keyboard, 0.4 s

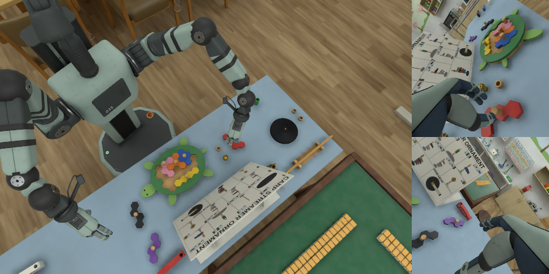R -340 839 36, 0 100 0, 73 0 -68, 81, tips 13 -11 103, 20 89 104, 5 90 105, -8 33 56. L 114 1014 400, 1 100 0, 35 0 94, 26, tips 13 -20 105, 20 -59 105, 5 -59 105, -8 -34 55. Base. Camera 1797, 0 93 37, 100 0 0

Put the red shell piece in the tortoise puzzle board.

L> d1 f8
